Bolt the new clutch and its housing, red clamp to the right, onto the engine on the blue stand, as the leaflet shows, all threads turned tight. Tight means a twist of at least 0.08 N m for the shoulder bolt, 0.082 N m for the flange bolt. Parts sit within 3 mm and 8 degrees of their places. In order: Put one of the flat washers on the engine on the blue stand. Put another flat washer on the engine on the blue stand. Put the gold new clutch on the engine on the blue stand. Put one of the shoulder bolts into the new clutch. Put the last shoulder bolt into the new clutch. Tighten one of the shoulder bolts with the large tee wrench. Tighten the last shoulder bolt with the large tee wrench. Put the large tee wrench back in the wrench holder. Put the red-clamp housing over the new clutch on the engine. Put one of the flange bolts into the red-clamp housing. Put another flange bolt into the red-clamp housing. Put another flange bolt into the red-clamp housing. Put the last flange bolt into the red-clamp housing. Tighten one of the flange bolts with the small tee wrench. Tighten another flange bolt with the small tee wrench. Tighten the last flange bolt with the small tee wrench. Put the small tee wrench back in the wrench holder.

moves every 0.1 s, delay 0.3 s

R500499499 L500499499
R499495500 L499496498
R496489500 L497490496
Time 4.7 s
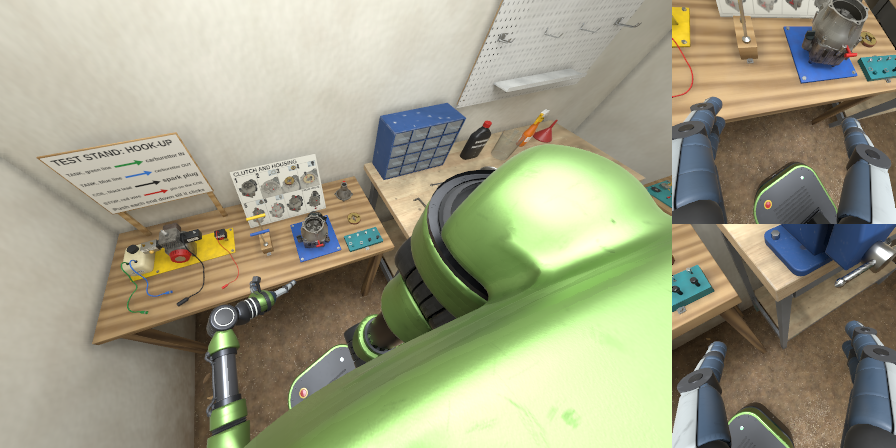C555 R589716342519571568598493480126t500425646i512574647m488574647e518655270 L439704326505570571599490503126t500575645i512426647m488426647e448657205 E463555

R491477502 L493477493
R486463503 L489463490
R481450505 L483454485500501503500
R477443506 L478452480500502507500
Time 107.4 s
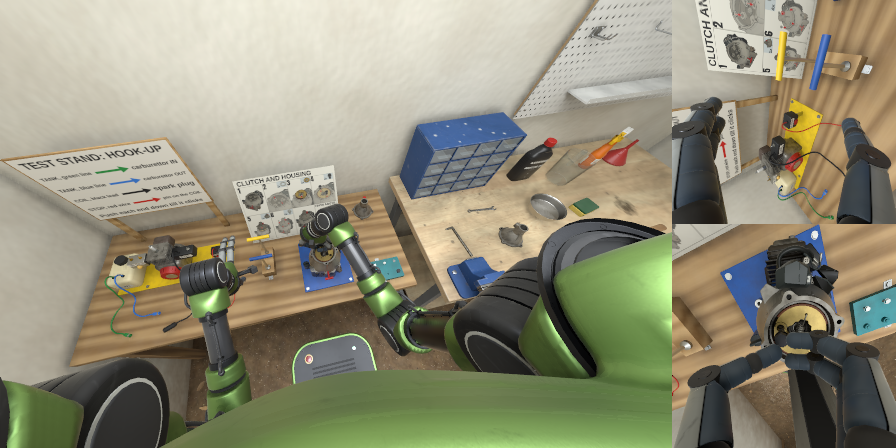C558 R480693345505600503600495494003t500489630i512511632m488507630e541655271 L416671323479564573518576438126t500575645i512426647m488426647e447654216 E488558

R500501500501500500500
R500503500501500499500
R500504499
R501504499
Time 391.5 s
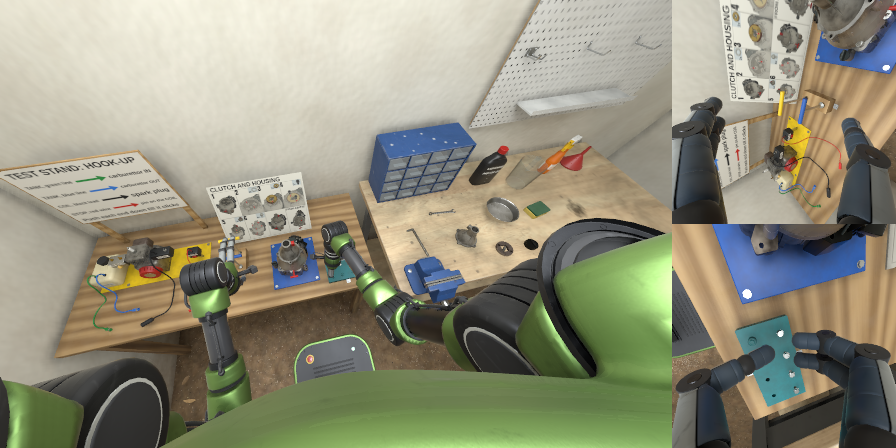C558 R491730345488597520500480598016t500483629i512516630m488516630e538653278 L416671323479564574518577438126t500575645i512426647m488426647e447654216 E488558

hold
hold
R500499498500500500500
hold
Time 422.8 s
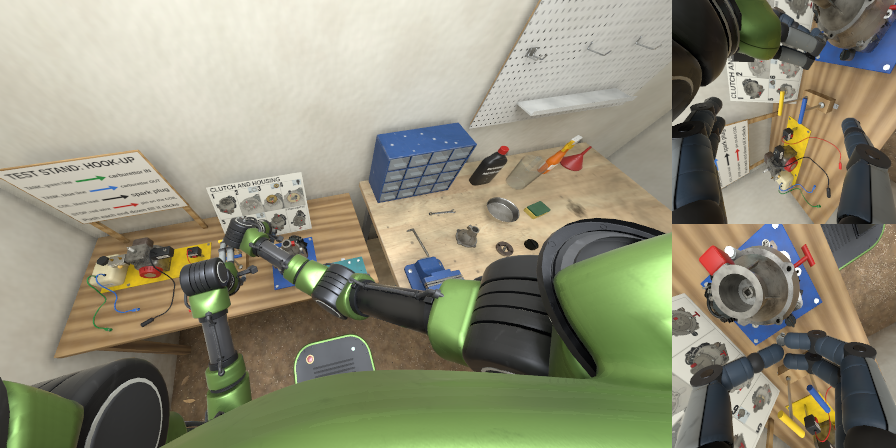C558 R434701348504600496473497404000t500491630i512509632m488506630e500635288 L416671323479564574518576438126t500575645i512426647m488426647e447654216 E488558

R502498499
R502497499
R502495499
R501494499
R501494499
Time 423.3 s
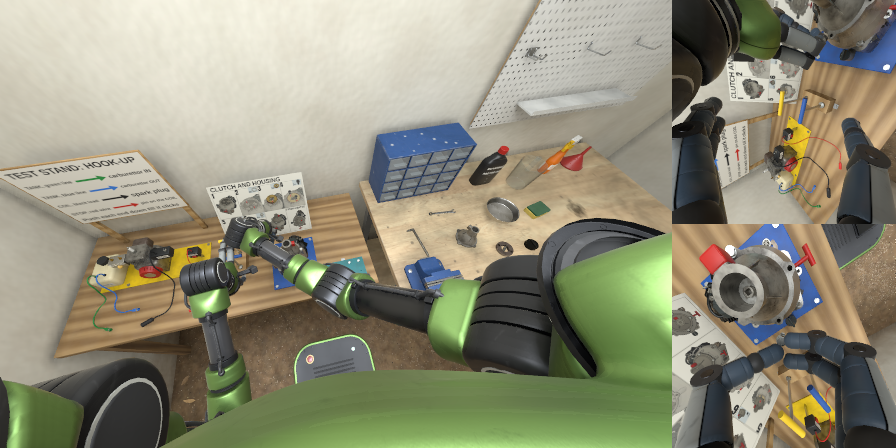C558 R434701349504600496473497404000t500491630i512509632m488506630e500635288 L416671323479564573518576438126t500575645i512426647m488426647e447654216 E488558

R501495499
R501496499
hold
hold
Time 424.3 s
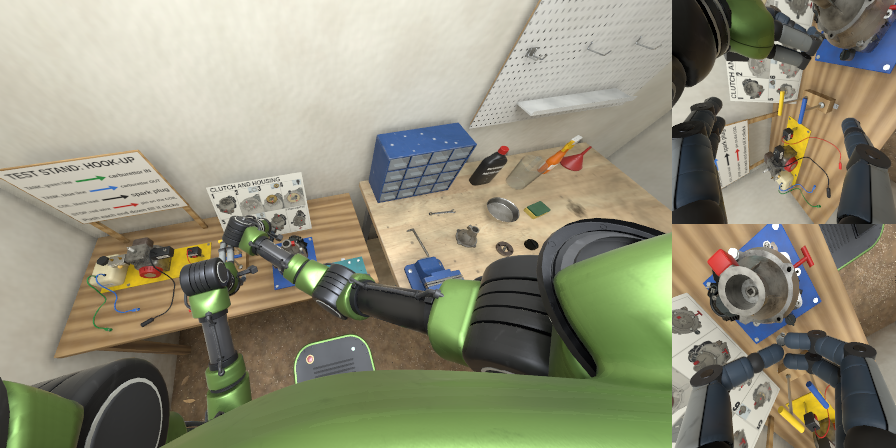C558 R434698348504600496473497404000t500491630i512509632m488506630e500636288 L416671323479564574518576438126t500575645i512426647m488426647e447654216 E488558

R501503499
R501502500
hold
hold
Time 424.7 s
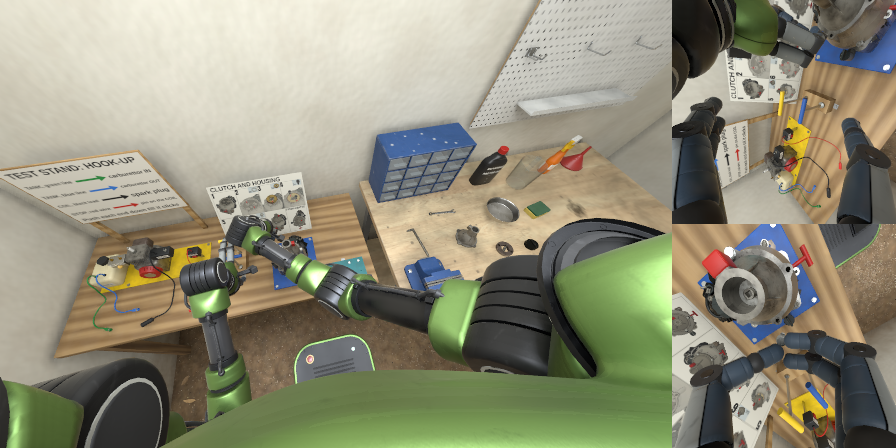C558 R434700348502600494473495404000t500491630i512509632m488506630e501636288 L416671323479564574518576438126t500575645i512426647m488426647e447654216 E488558

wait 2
R501497499
R501495499
R501493499
R501494499
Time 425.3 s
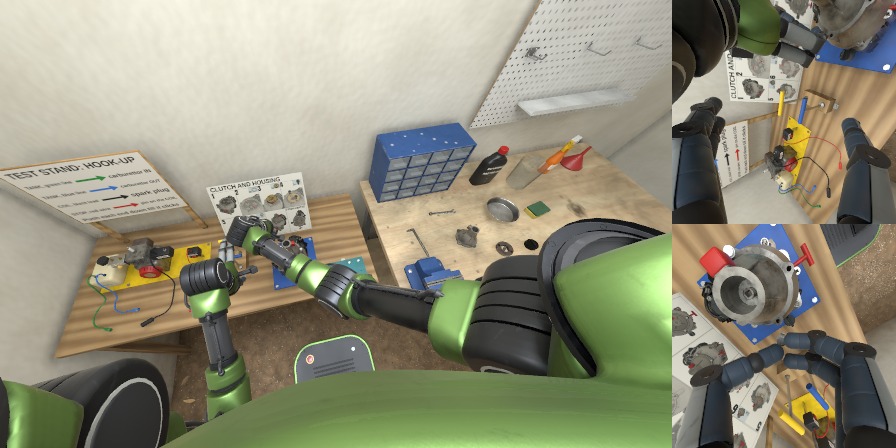C558 R434701349502600494473495404000t500491630i512509632m488506630e501636288 L416671323479564573518576438126t500575645i512426647m488426647e447654216 E488558

R502495499
hold
hold
hold
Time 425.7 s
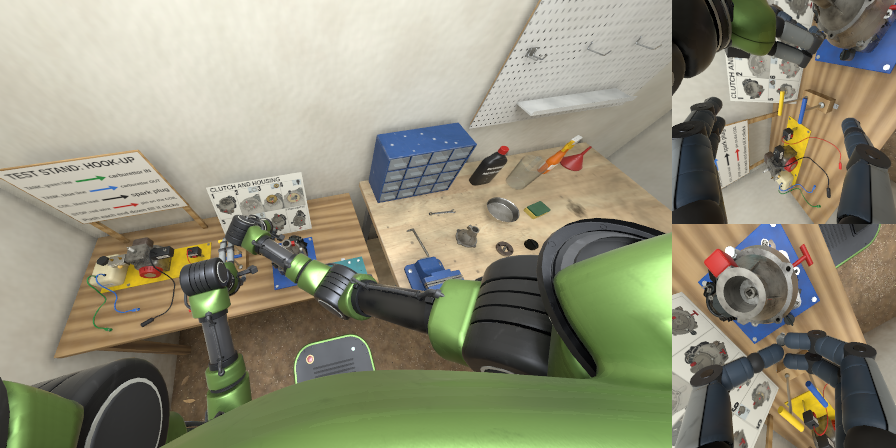C558 R434699349502600494473495404000t500491630i512509632m488506630e501636288 L416671323479564574518576438126t500575645i512426647m488426647e447654216 E488558

R501500499502500500500
R500502499503500501500
R500503499503500501500
R501503499
R501503499501500500500
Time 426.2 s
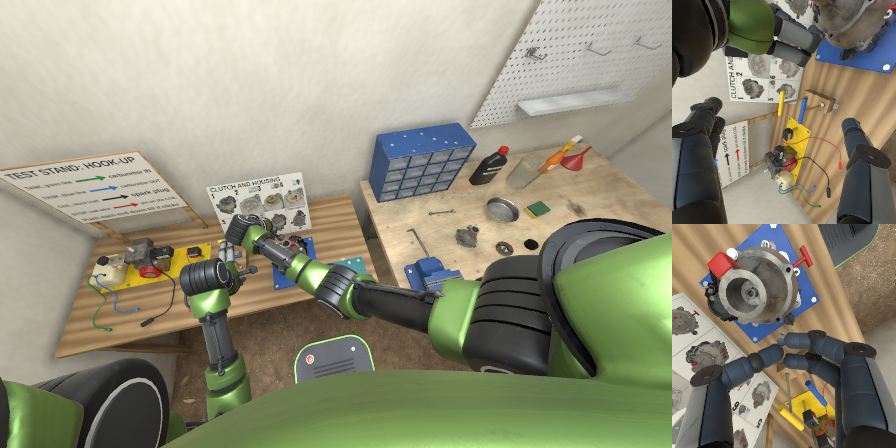C558 R434699348502600495473496404000t500491630i512509632m488506630e502637288 L416671323479564573518576438126t500575645i512426647m488426647e447654216 E488558

R502503499
R501502499
R501501499
hold
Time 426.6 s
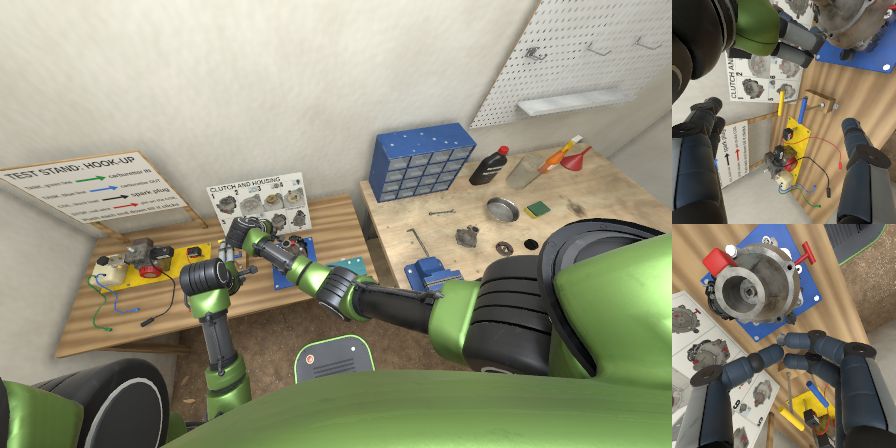C558 R434700349501600497473497404000t500491630i512509632m488506630e502637287 L416671323479564574518576438126t500575645i512426647m488426647e447654216 E488558

hold
hold
hold
R502498499
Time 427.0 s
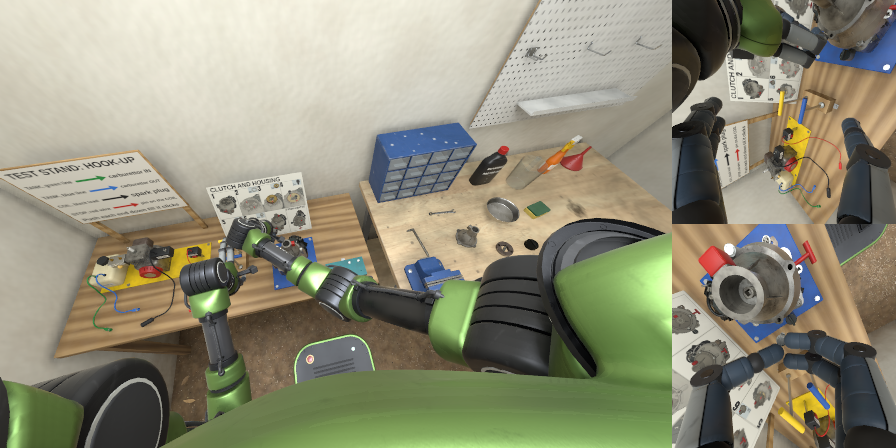C558 R434701348501600497473498404000t500491630i512509632m488506630e502637287 L416671323479564574518576438126t500575645i512426647m488426647e447654216 E488558

R502495499
R502493499
R501493499
R501495500
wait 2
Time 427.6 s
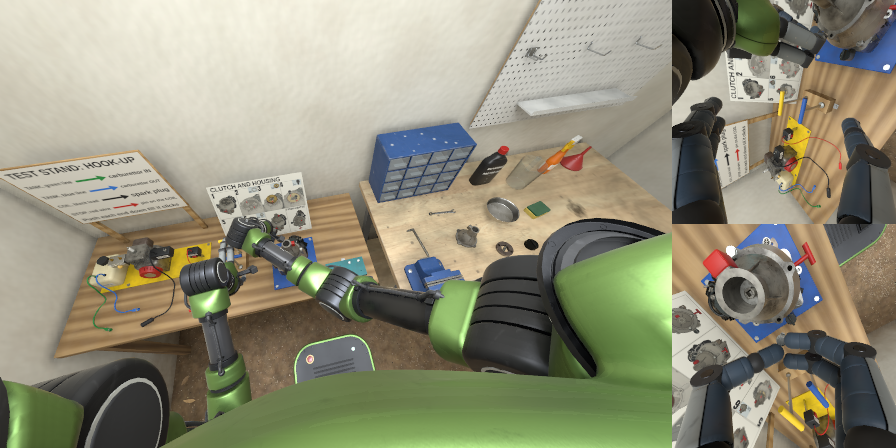C558 R434699348501600497473498404000t500491630i512509632m488506630e502637287 L416671323479564574518576438126t500575645i512426647m488426647e447654216 E488558

hold
R501500499499500500500
R501502498497500500500
R501503498
R501503499
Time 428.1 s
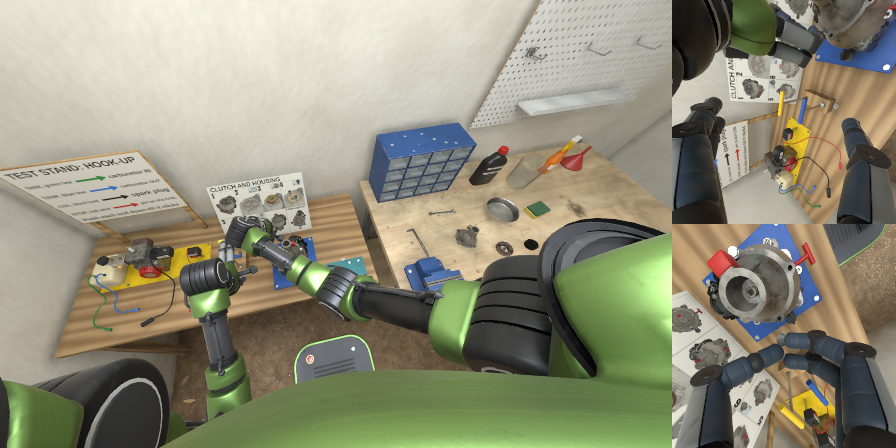C558 R434698349501600497473498404000t500491630i512509632m488506630e502637287 L416671323479564573518576438126t500575645i512426647m488426647e447654216 E488558

R501503500
hold
R501502499
hold
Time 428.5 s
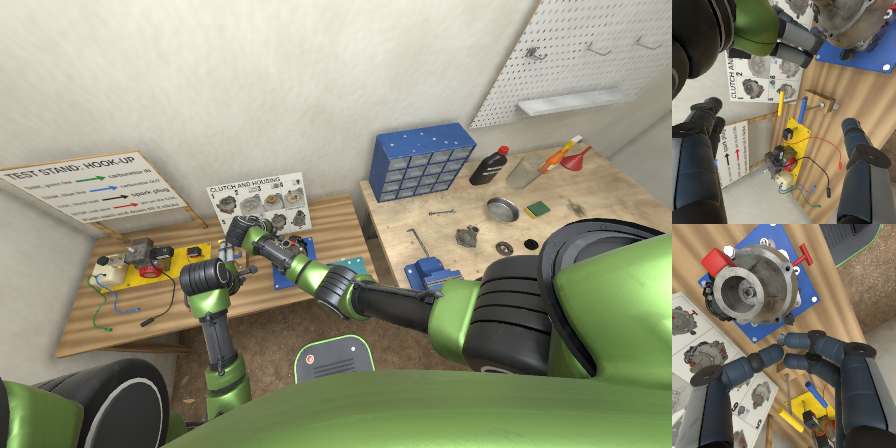C558 R434700348501600495473495404000t500491630i512509632m488506630e501637288 L416671323479564573518576438126t500575645i512426647m488426647e447654216 E488558

hold
hold
hold
R502497499
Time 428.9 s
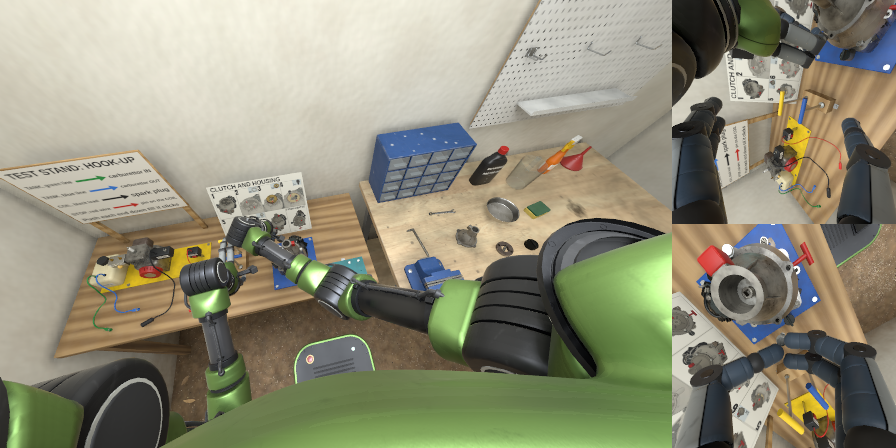C558 R434701348501600495473495404000t500491630i512509632m488506630e501636288 L416671323479564574518576438126t500575645i512426647m488426647e447654216 E488558

R502495499
R502493499
R501494500
R501495500
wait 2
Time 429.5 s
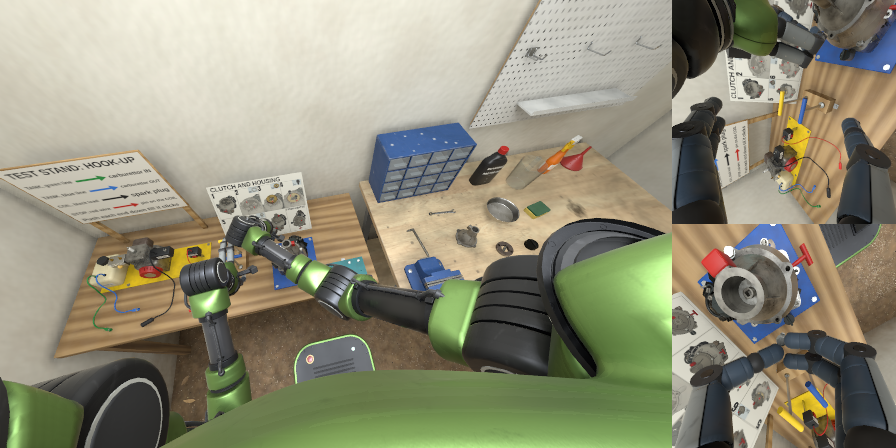C558 R434699348501600495473495404000t500491630i512509632m488506630e502637288 L416671323479564574518576438126t500575645i512426647m488426647e447654216 E488558

hold
R502500499501500502500
R503501498503500504500
R503502498
R503503498
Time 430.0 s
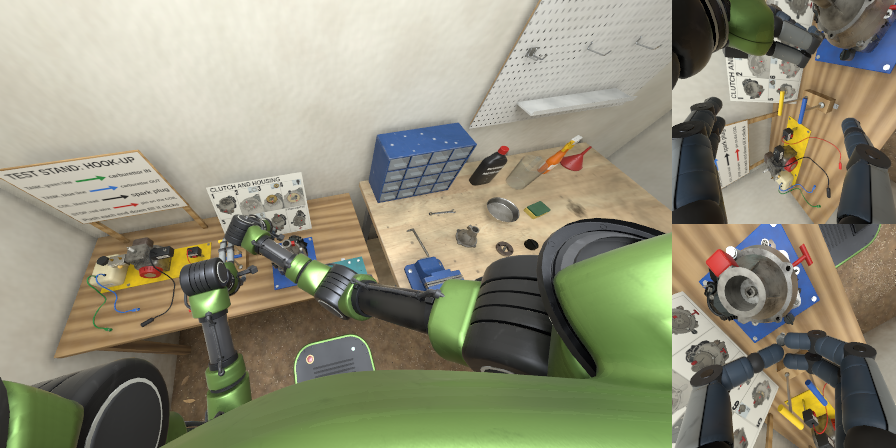C558 R434698348501600495473495404000t500491630i512509632m488506630e501637288 L416671323479564573518576438126t500575645i512426647m488426647e447654216 E488558

R502503499
R501503499
R501502500
R501501500
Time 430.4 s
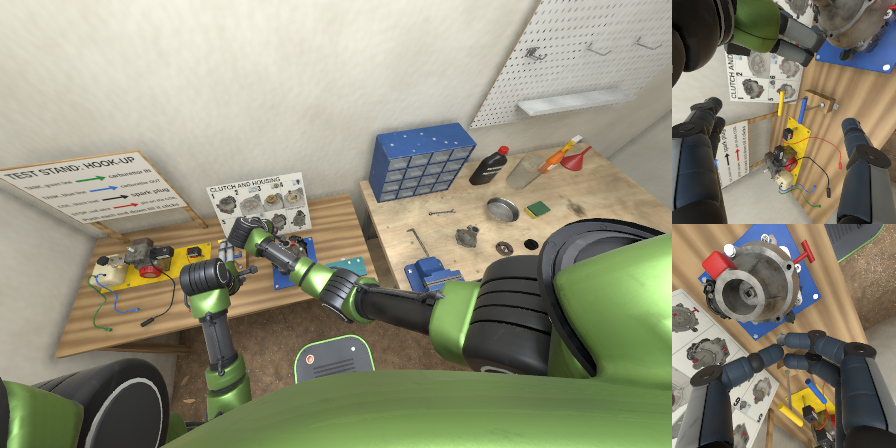C558 R434699348498600497473497404000t500491630i512509632m488506630e504639287 L416671323479564574518576438126t500575645i512426647m488426647e447654216 E488558

hold
hold
hold
R501498499
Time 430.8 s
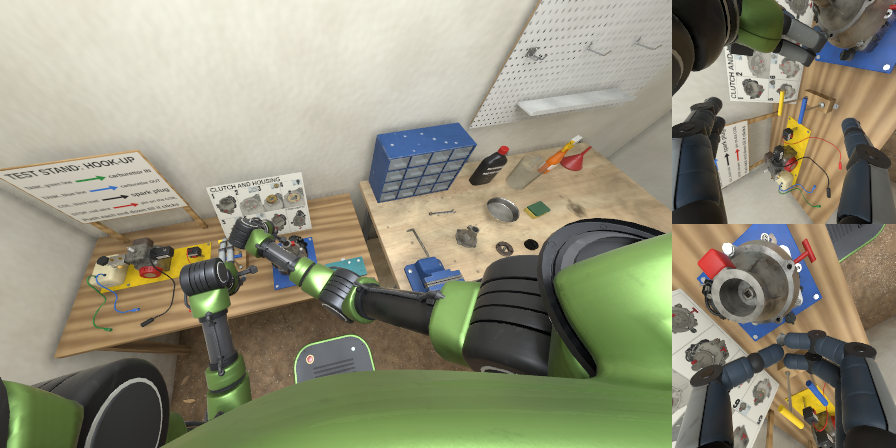C558 R434700348498600497473497404000t500491630i512509632m488506630e504639287 L416671323479564573518576438126t500575645i512426647m488426647e447654216 E488558

R501497499
R501495499
R501494499
R502494499
R502495499
hold
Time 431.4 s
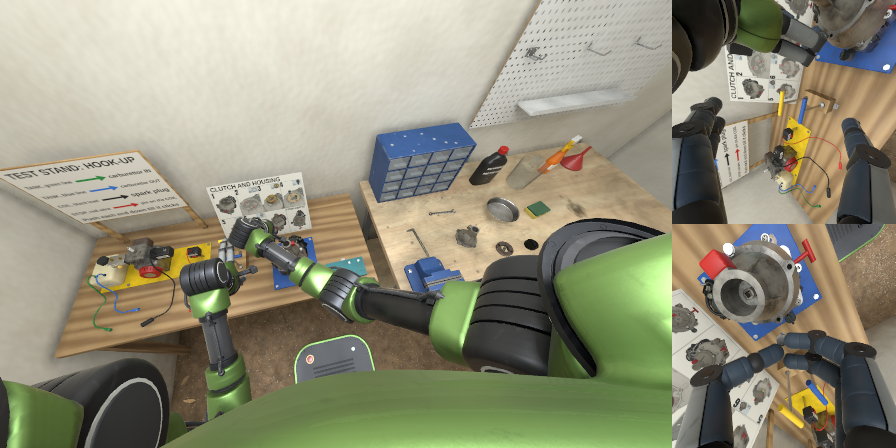C558 R434700348498600497473497404000t500491630i512509632m488506630e504639287 L416671323479564574518576438126t500575645i512426647m488426647e447654216 E488558

hold
hold
R500501500499500499500
R499503500497500498500
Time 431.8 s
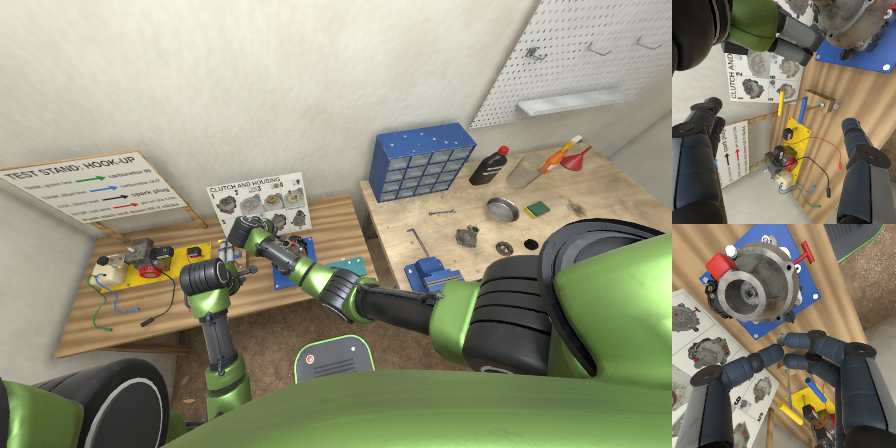C558 R434698348498600497473497404000t500491630i512509632m488506630e504639287 L416671323479564574518576438126t500575645i512426647m488426647e447654216 E488558

R499504500
R500503500
R502503499500500499500
R502502499
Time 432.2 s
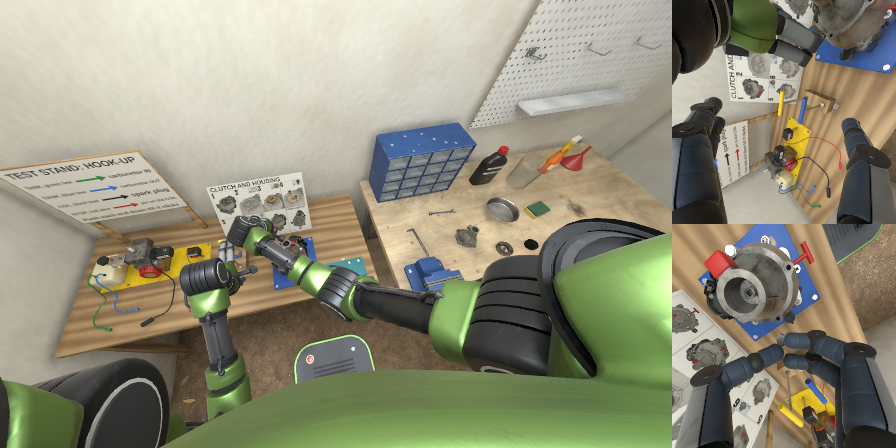C558 R434699349499600495473495404000t500491630i512509632m488506630e503638287 L416671323479564574518576438126t500575645i512426647m488426647e447654216 E488558

R502502499
hold
hold
R501500499
